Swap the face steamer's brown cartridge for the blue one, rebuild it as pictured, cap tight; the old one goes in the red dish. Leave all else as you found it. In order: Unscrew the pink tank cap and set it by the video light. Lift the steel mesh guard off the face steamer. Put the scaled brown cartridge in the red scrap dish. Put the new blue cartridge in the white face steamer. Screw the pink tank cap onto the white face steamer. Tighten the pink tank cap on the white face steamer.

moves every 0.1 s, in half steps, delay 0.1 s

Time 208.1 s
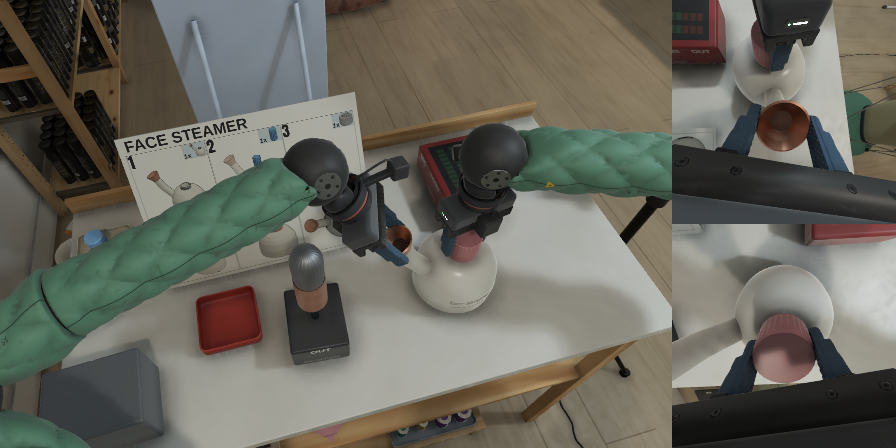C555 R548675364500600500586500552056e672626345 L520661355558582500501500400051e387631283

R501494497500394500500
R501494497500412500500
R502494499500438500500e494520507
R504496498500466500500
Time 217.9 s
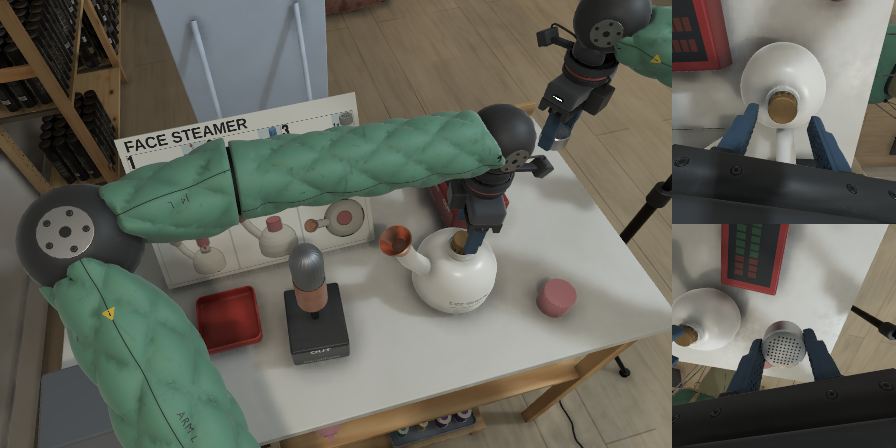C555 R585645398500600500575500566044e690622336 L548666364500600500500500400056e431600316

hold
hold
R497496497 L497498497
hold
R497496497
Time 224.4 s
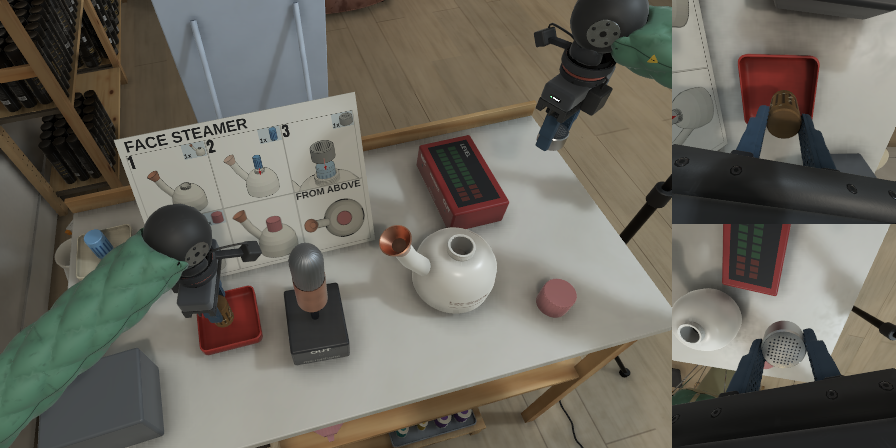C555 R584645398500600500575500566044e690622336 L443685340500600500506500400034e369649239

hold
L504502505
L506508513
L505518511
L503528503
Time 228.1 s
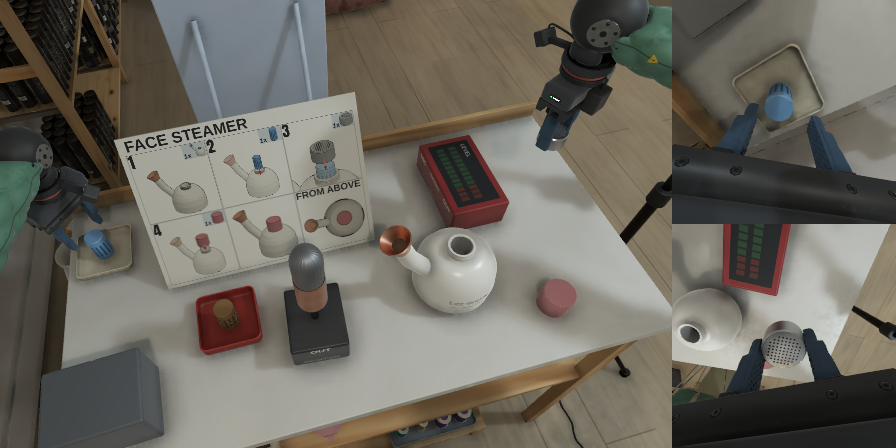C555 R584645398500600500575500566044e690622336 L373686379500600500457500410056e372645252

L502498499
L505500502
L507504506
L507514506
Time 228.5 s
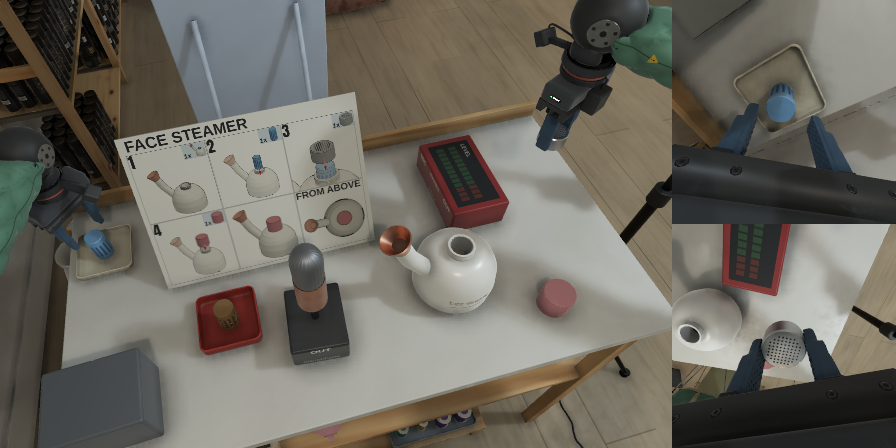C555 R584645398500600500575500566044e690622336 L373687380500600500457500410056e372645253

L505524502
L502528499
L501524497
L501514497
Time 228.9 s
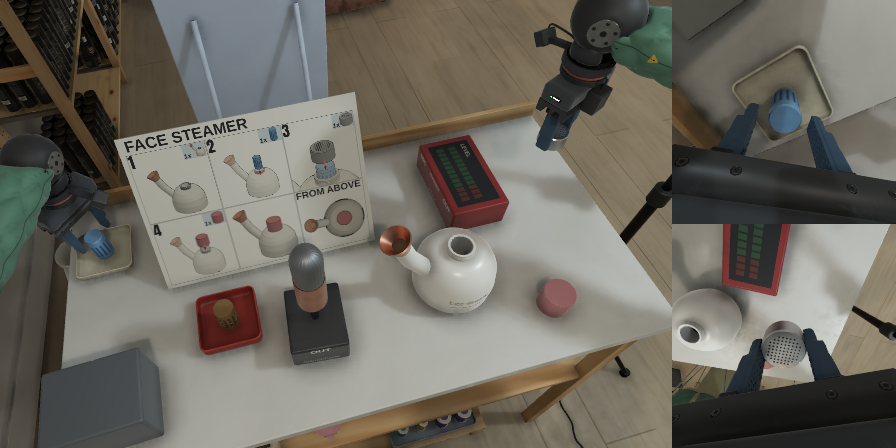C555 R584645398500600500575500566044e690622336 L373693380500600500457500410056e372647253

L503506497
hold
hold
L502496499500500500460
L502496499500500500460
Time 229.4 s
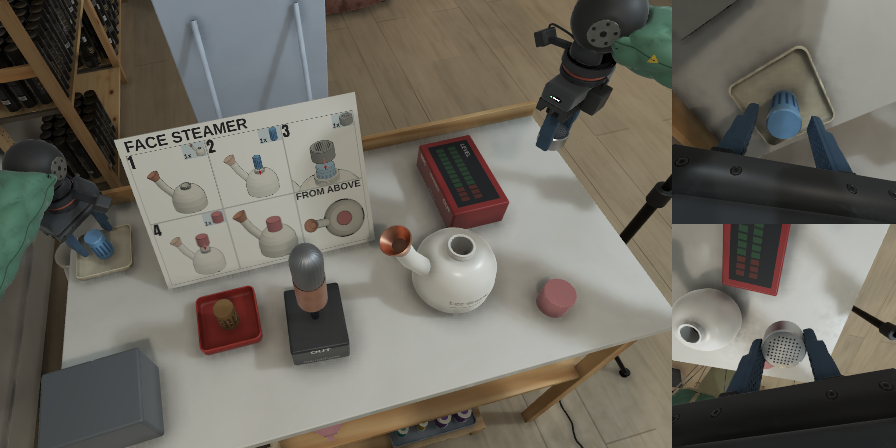C555 R584645398500600500575500566044e690622336 L373694380500600500457500409056e372647253

L502496499500500500460
L501496497500500500460
L503496497500500500490
L503496497500500500490
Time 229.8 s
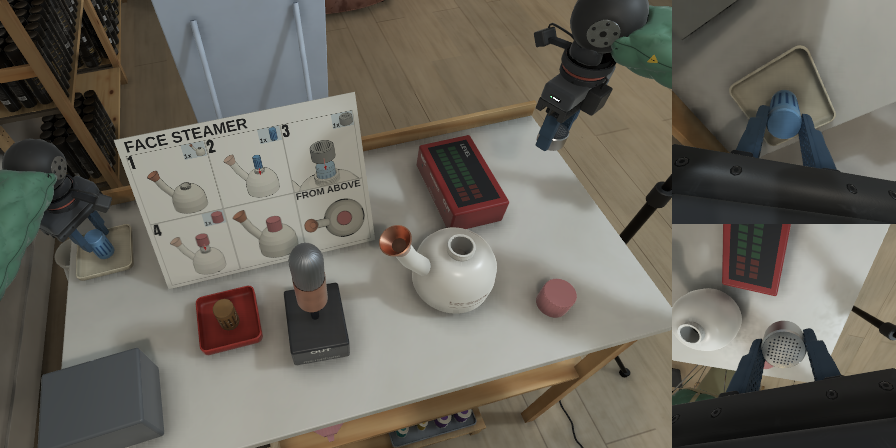C555 R584645398500600500575500566044e690622336 L373694380500600500457500410034e372647253

L502492499500500500490
L502476499
L504456498e507480516
L507434492
L516418486
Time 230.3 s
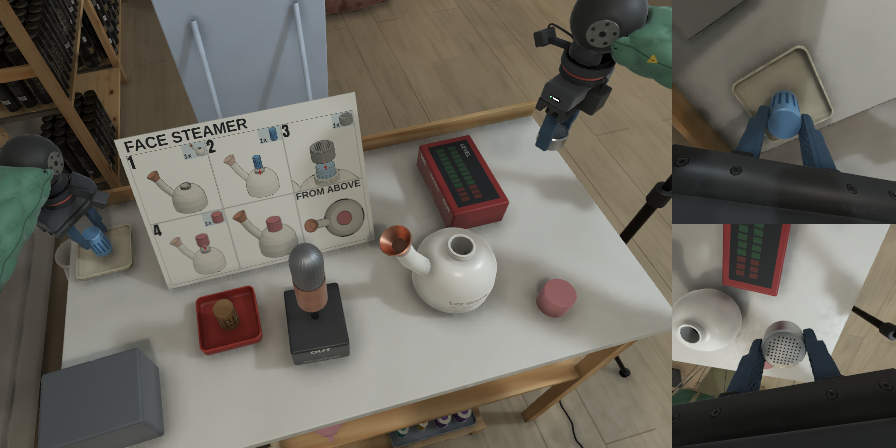C555 R584646398500600500575500566044e690622336 L373690380500600500457500410034e372646253

L535410475
L554410465
L571416459
L581428461e503480503
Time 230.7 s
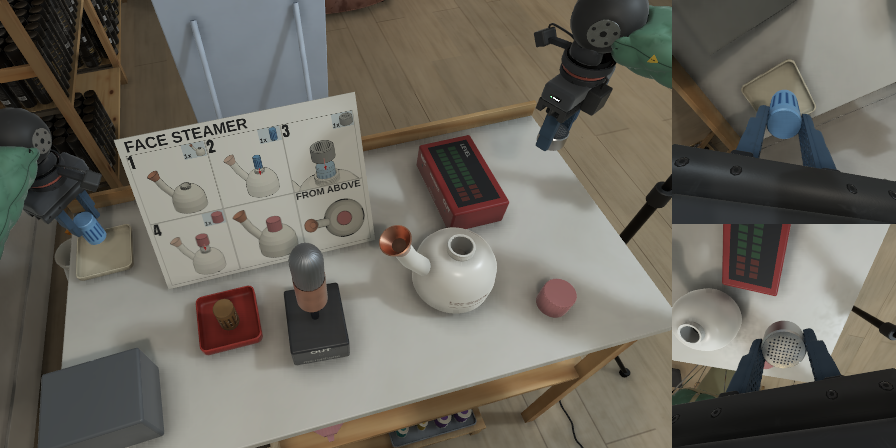C555 R584645398500600500575500566044e690622336 L380673376500600500458500409034e372643251

L594434464e505478506
L599440466e507476510
L604448468
L607450474
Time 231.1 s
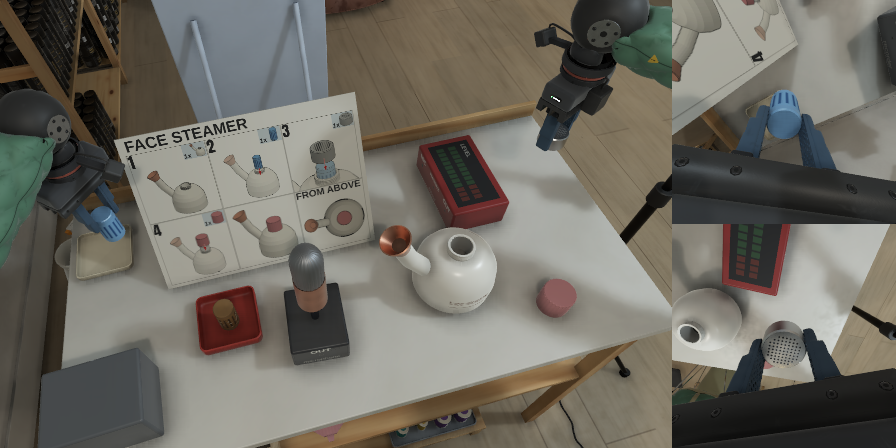C555 R584645398500600500575500566044e690622336 L398660368500600500458500409034e372640249

L608456477
L610458481e515468533
L613460484e519460537
L615462488e522460543
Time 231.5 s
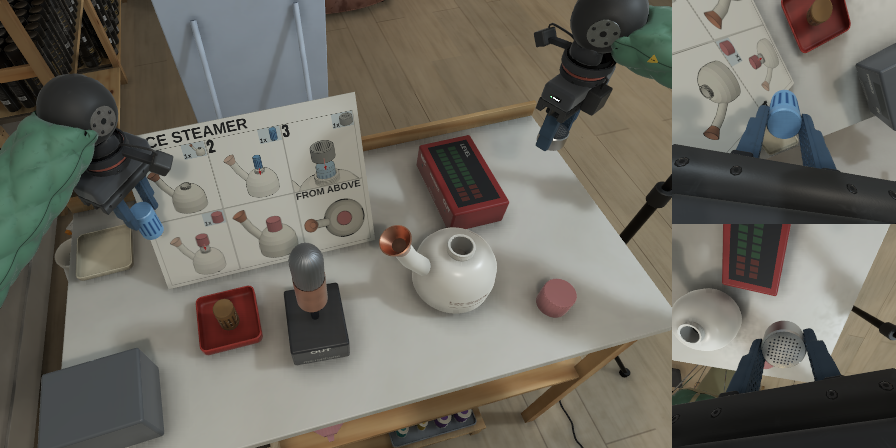C555 R584645398500600500575500566044e690622336 L420651364500600500458500409034e374635252

L616466489e525462550
L615468492e528458553
L613472493500498500500e533454553
L617472496e537454558
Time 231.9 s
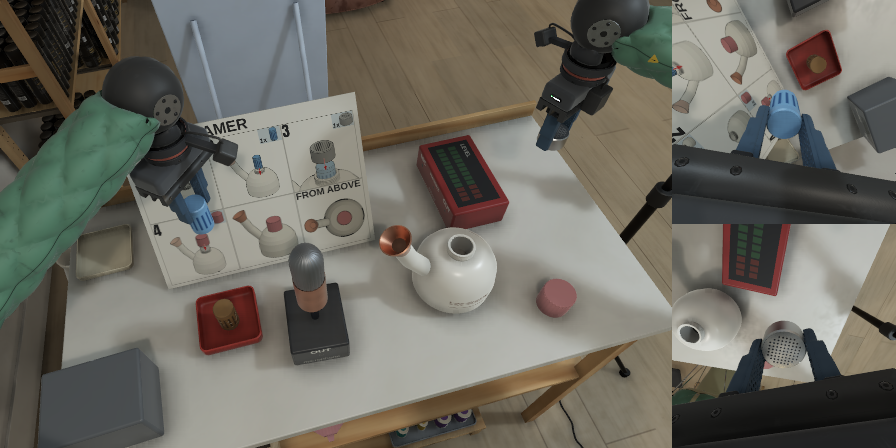C555 R584645398500600500575500566044e690622336 L443644362500600500458500409034e378627260

L616472498e541454561
L616474500e544454564
L615478501e547454565
L615482501e552456567
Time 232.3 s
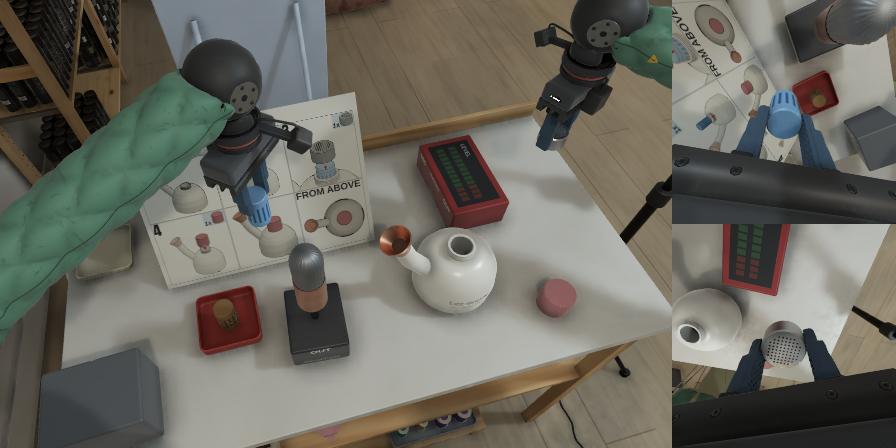C555 R584645398500600500575500566044e690622336 L467639362499600500458500409034e386616271

L614484504e553458564
L618486504e562458569
L618488504e564460570
L617492502e568462568
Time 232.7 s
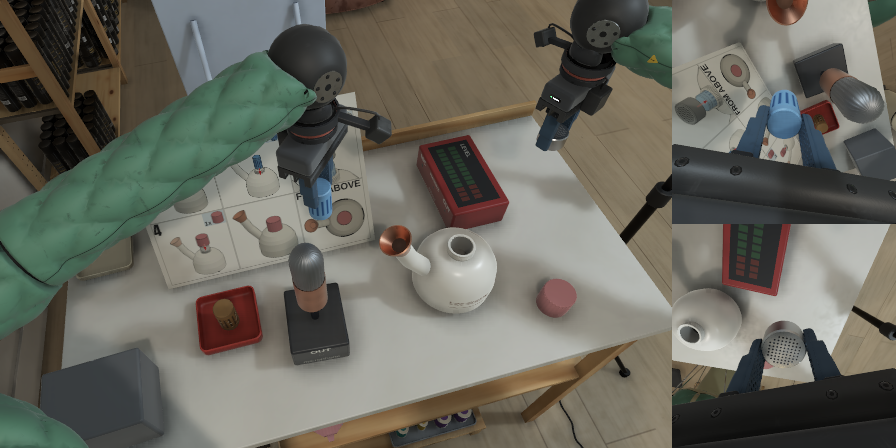C555 R584645398500600500575500566044e689622336 L495636363499600500458500409034e400604286

L615498503e570466567
L614502504e574470567
L616510505e577474568
L613518502e576480567
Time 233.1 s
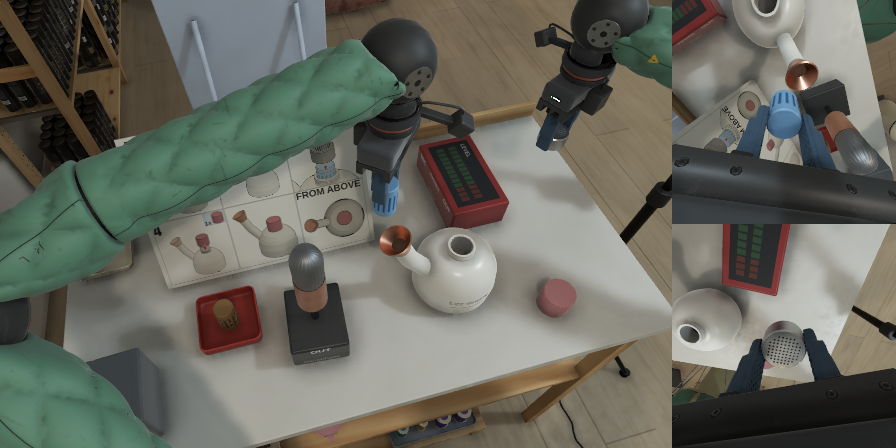C555 R584645398500600500575500566044e689622336 L516636364499600500458500409034e411598296

L607534500e573490566
L598548498e569500561
L582566496e556512556
L564580495e544524553
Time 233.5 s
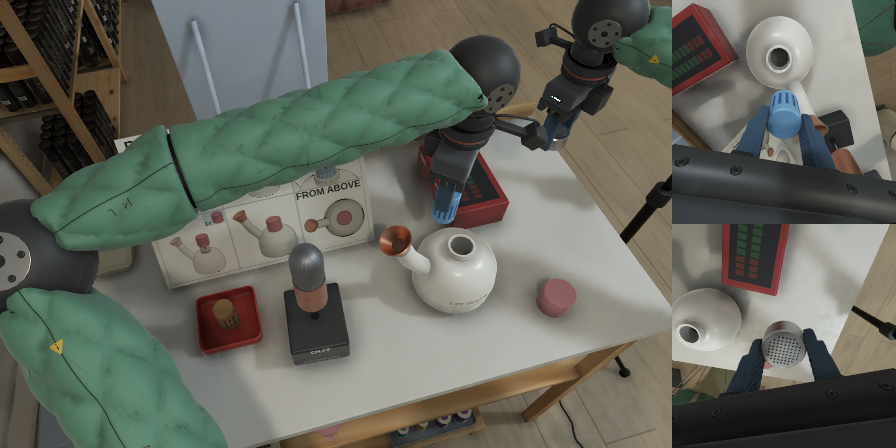C555 R584646398500600500575500566044e689622336 L539644364499600500458499409034e426593307

L537576494e525528541
L514560496e511528528
L501532497
hold
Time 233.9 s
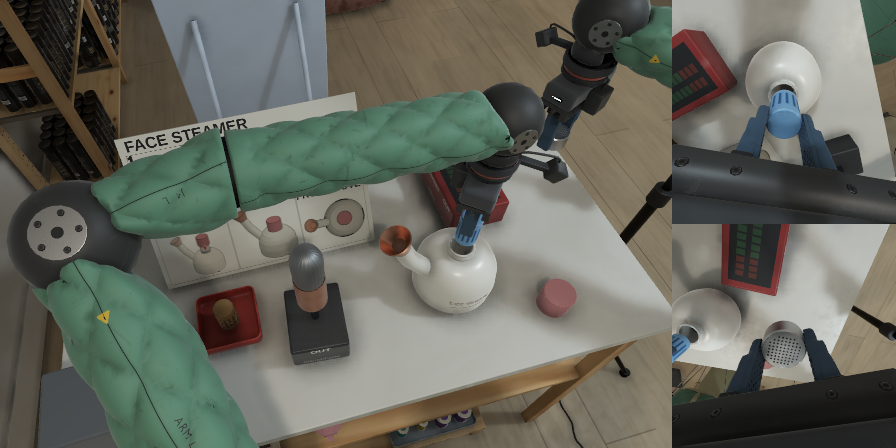C555 R584646398500600500575500566044e690622336 L548660364499600500458500409034e432597315

hold
L501496497500498500500
hold
hold
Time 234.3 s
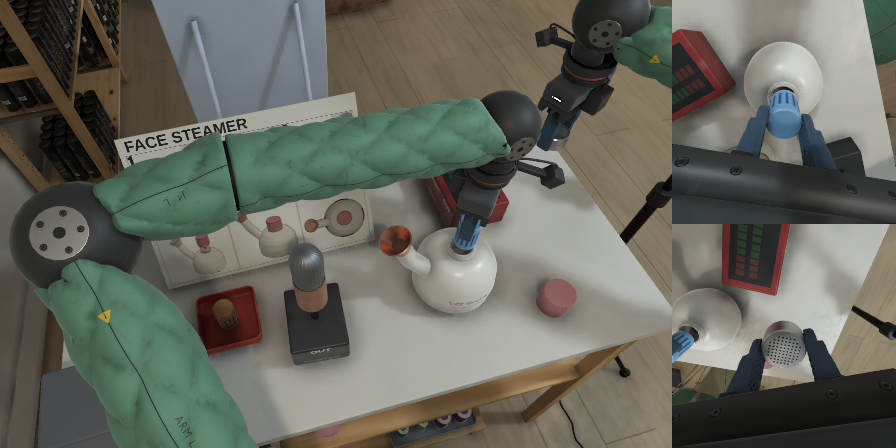C555 R584645398500600500575500566044e690622336 L548661364500600500459500409034e432597315

hold
hold
L496498495
hold
hold
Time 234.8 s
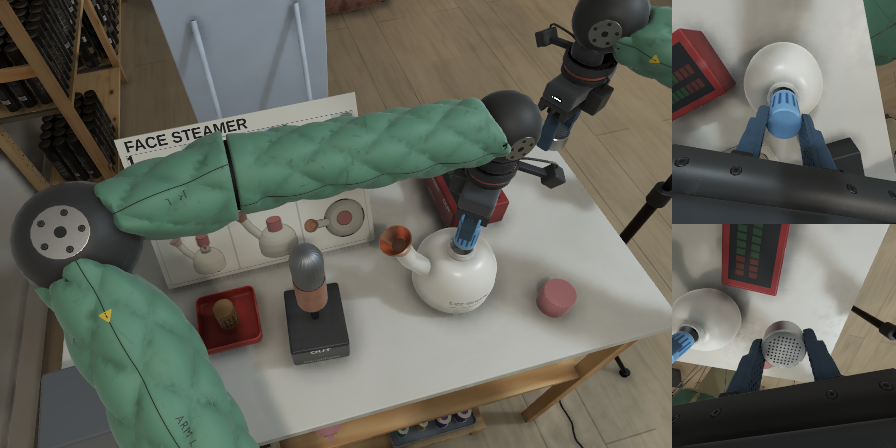C555 R584645398500600500575500566044e690622336 L548661364500600500459500409034e432597315

hold
L498500501
L496504502
L496510502
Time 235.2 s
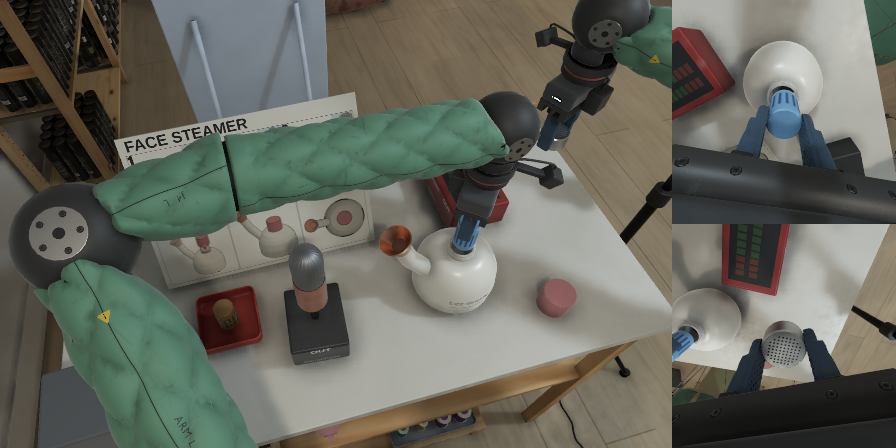C555 R584645398500600500575500566044e690622336 L547661364500600500459500409034e432598315

L497518499
L499530498
L499538498
L499538498
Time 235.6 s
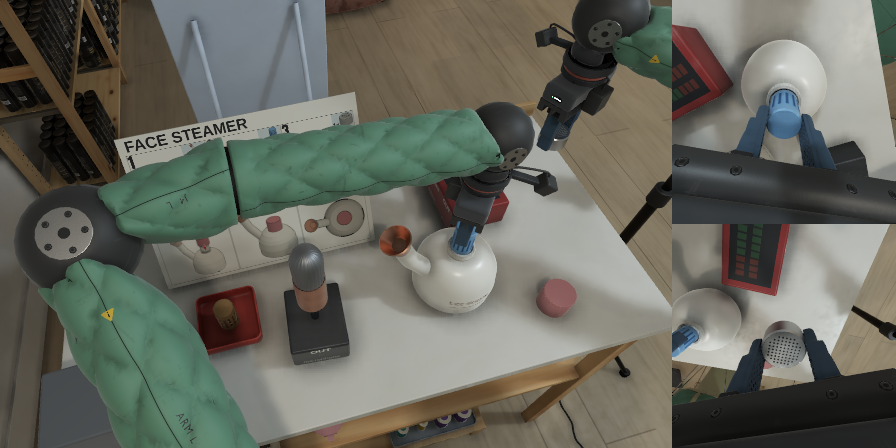C555 R584645398500600500575500566044e690622336 L547667364500600500459500409034e431600316

L499534498
L499522498e503514512
L498512496500500500522e504508509
L498504496
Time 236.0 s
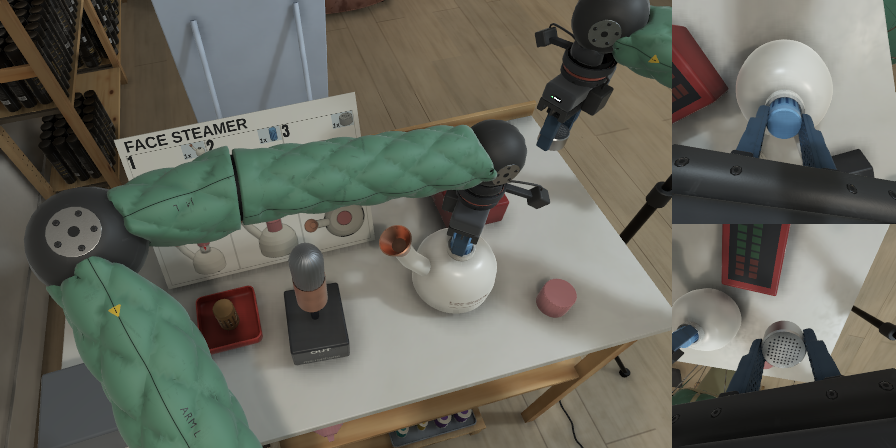C555 R584645398500600500575500566044e690622336 L547674364500600500459500409034e431603318

hold
hold
L499492498
L501472497
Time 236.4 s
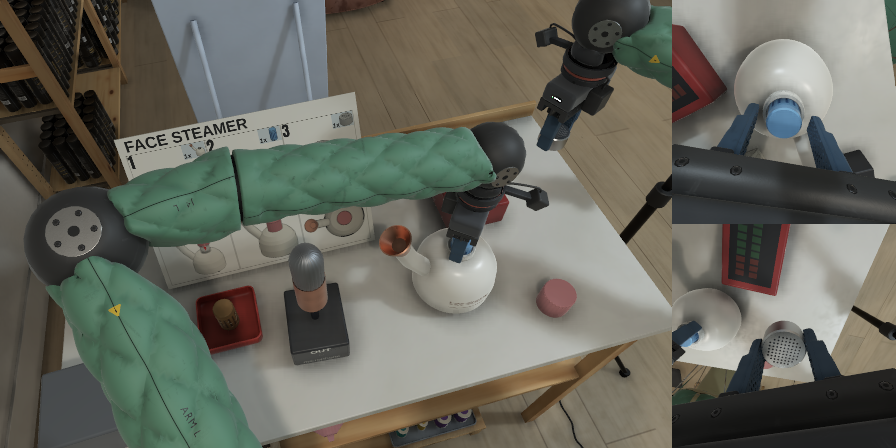C555 R584646398500600500575500566044e690622336 L547674364500600500459499409056e431603318

L499448498501500497520
L496438495499496492500
L490438493493488485500
L476440491491484480500e460512474
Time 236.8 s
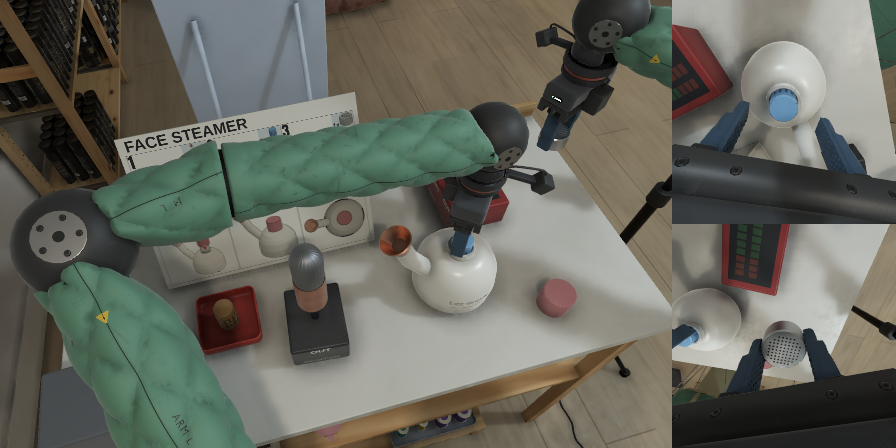C555 R585645398500600500575500566044e690622336 L546662364505600498463500407076e428601314

L461440487491482475500
L446444483493480475500
R495496494 L441456481493482475500
R482500480 L435464481493482475500
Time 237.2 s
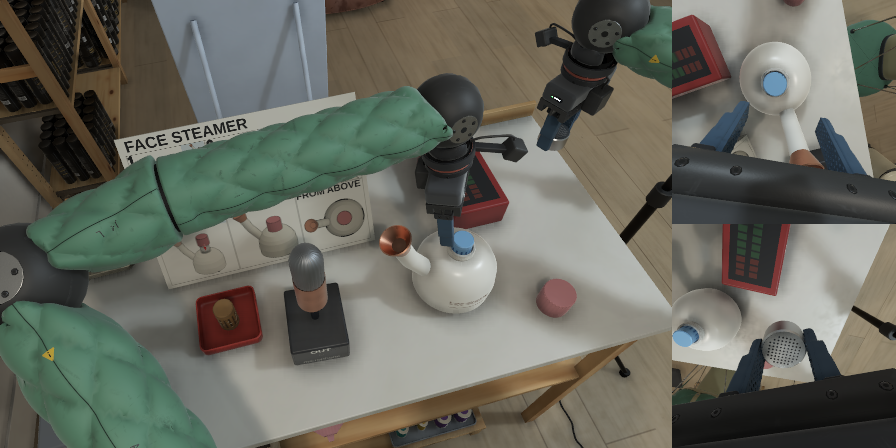C555 R584645398500600500575500566044e690622336 L538652361521598495474500403076e417604306

R464504464 L433474482495482474500e424548444
R442508445 L430478481495480474500e423550436
R428508432 L430482481497480473500e430554437
R420512424 L428486482497480473500e430562433
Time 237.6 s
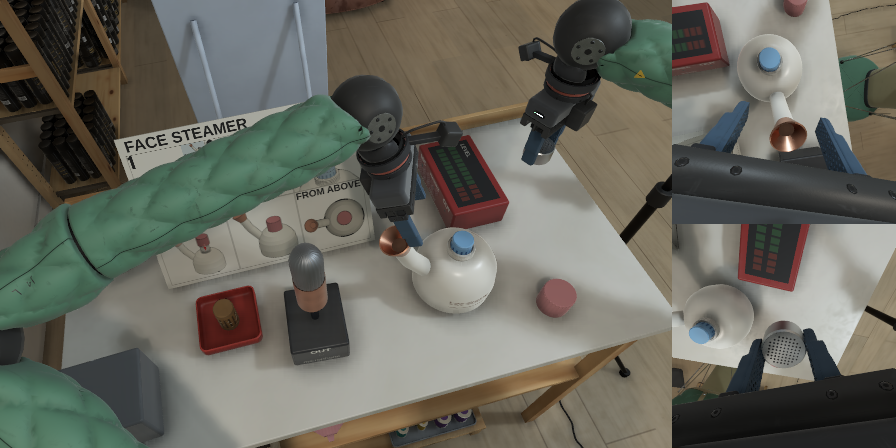C555 R575647389500600500575500566044e687622337 L524647358540592495488500401076e400613292

R420516424e455496522 L431488483497482475500e436560432
R423524427e453498523 L445492485499486478500e453550444
R428532432499502503500e452502524 L465494490500490485500
R436548437 L484496494
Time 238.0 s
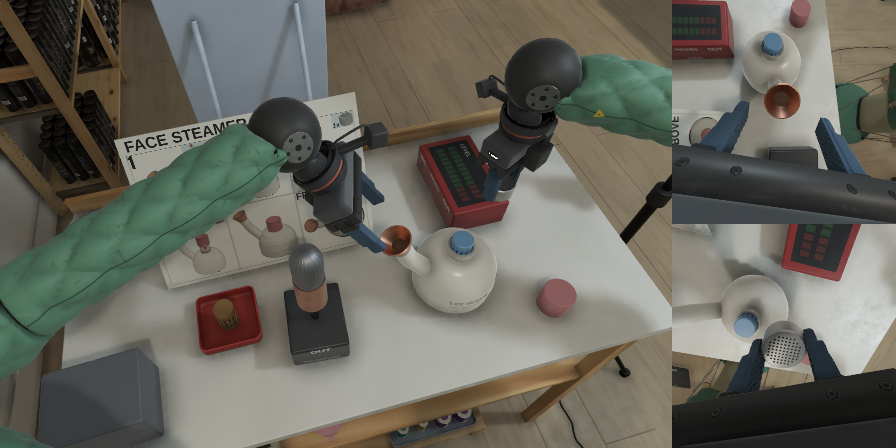C555 R556653372500600500576499565044e677619341 L509646355557582501501500400076e384626275

R444556444 L497496497499498498500
R463552462
R481542478500500500500
R493522490
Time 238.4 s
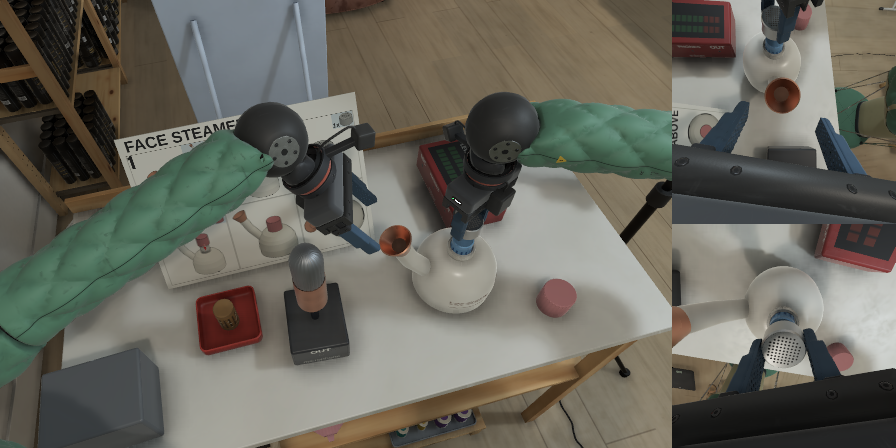C555 R547663364500600500576500565044e671622345 L508646355557582501502500400076e384626274

hold
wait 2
L504498498
hold
R504498498 L504498500
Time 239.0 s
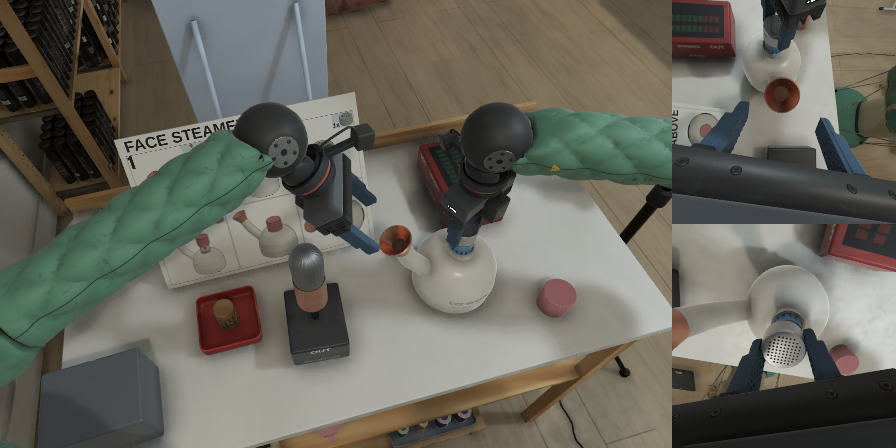C555 R547665364500600500576500565044e671623345 L508646354557582501502500400076e383626274

R505498498 L506498499
hold
L505496498
hold
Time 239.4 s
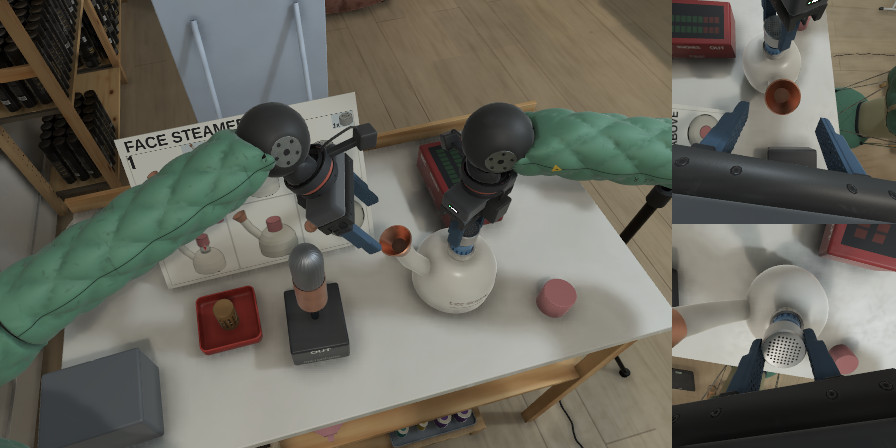C555 R547665364500600500576500565044e671623345 L509646355557582501502500400076e384626274

hold
R504496500
R507498501
R508500499
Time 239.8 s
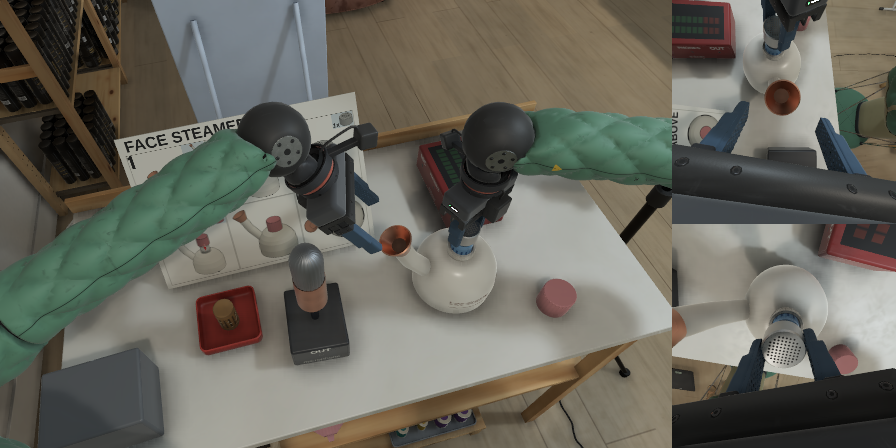C555 R547665364500600500576500565044e672623345 L509646355557582501502500400076e384626274

R505504498
R504510498
R502518499
R502526499e496516506
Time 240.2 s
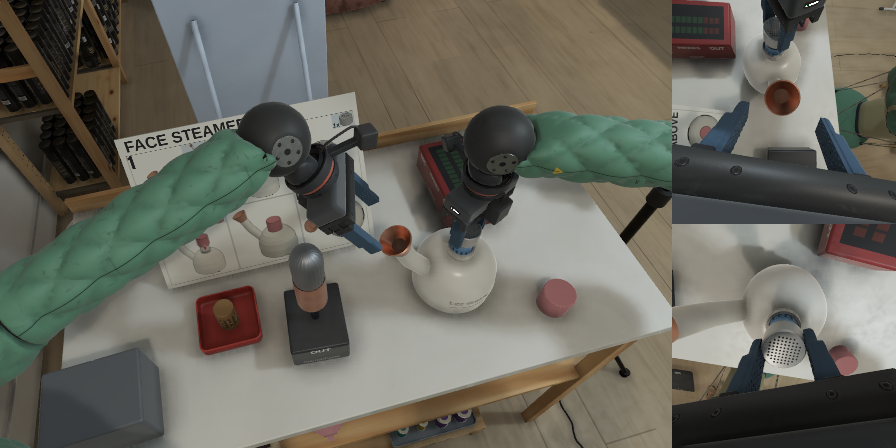C555 R548667364500600500576500565044e672624345 L509646355557582501502500400076e384626274

R503530497e498516505
R503524497
R502512499500500500520
R502504499
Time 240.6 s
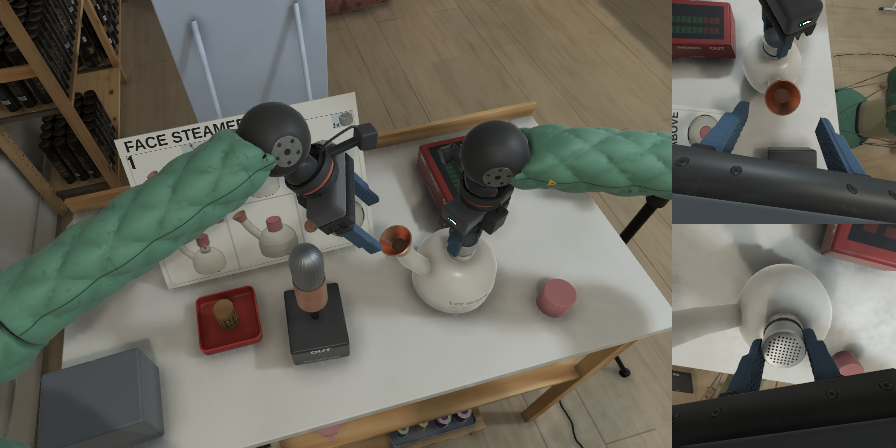C555 R548673364500600500576500565044e672627346 L509646355557582501502500400076e384626274

hold
hold
R503492497
R503468497
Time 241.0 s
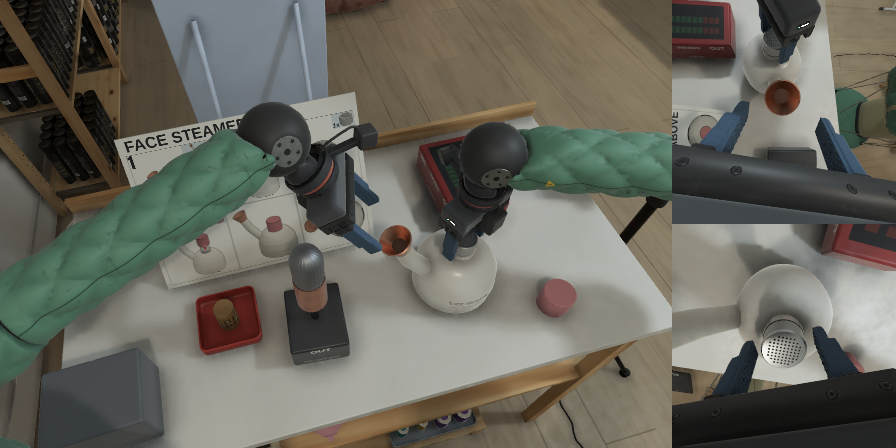C555 R548674364500600500576500565064e672627346 L509646355557582501502500400076e384626274

R504444498500500500510
R511438495
R526448490
R556464483e545492478
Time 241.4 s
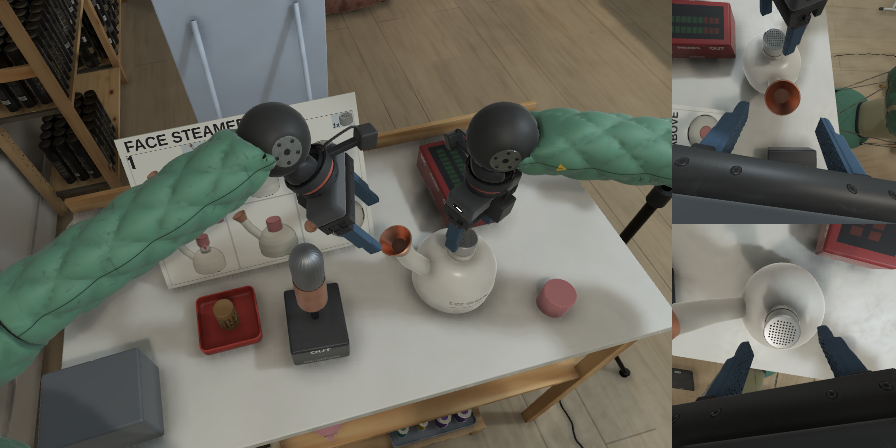C555 R549664363500600500576500565074e672623345 L509646355557582501502500400076e384626274

R580480477e567502470
R593502473e581518466
R594522471e583532465
R589540473e581542466
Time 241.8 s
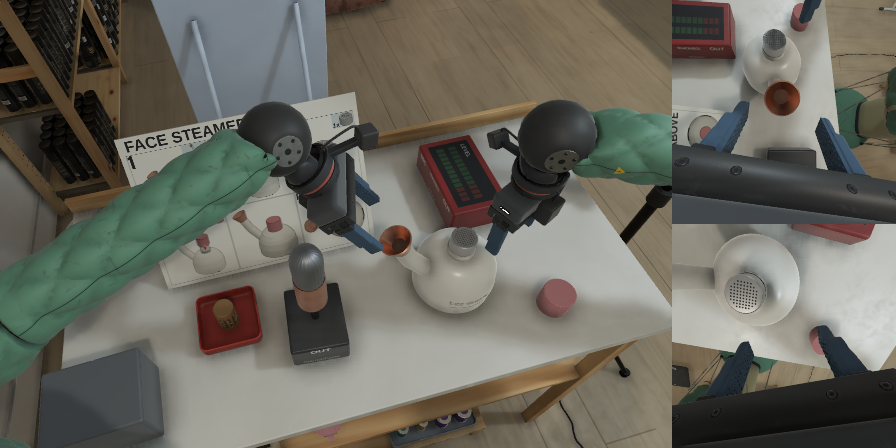C555 R566662359500600500576500565074e686623338 L509646355557582501502500400076e384626274

R585550475500498500500e578544463
R579556475e573546463
R575562477e567548463
R568572480e560552467
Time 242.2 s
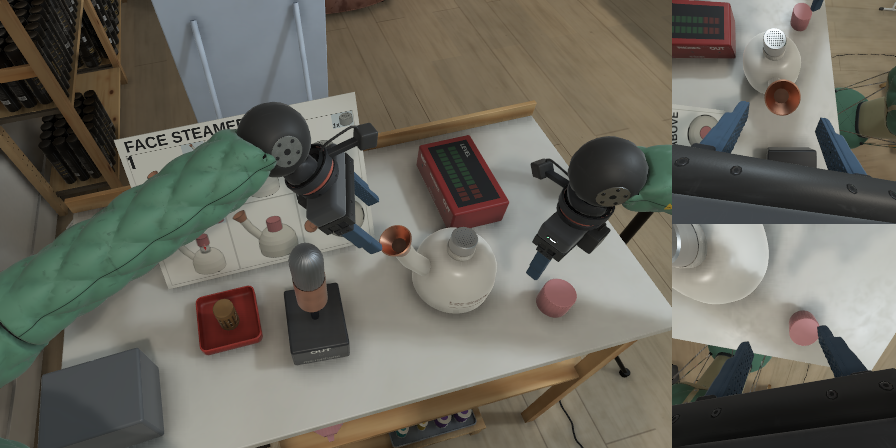C555 R583673354500600500575500566074e704631329 L509646355557582501502500400076e384626274

R558576483e552552470
R538566487e531542482
R521548493
R507526497
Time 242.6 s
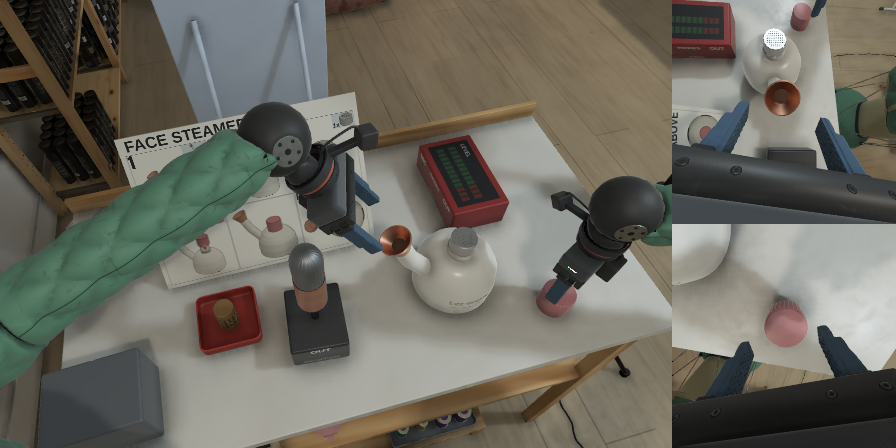C555 R593688351500600500575500566074e715640322 L509646355557582501502500400076e384626274

R501506497
hold
hold
hold
hold
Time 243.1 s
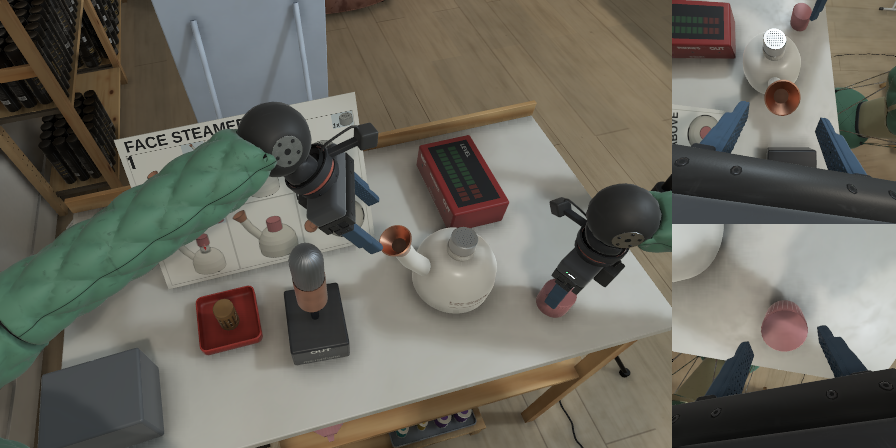C555 R593690351500600500575500566074e716642322 L509646355557582501502500400076e384626274

R503524501
R501550502
R501556502
R502542499
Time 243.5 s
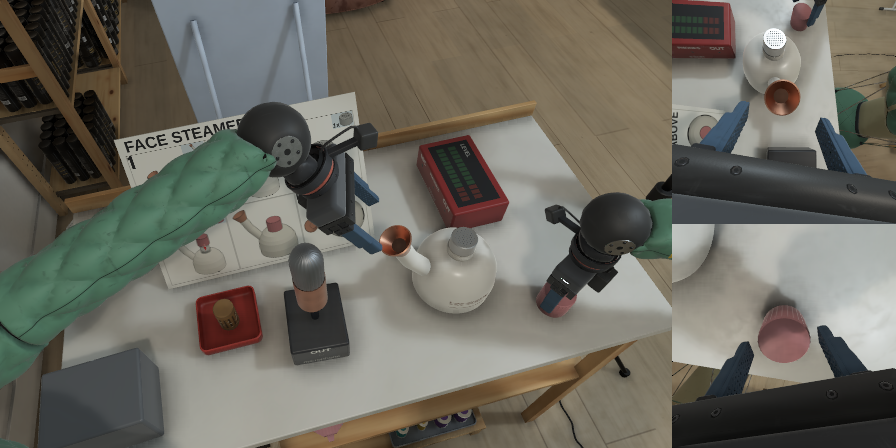C555 R593697351500600500575500566074e716645322 L509646355557582501502500400076e384626274

R502528499e498516505
R501514497e497506503
hold
hold
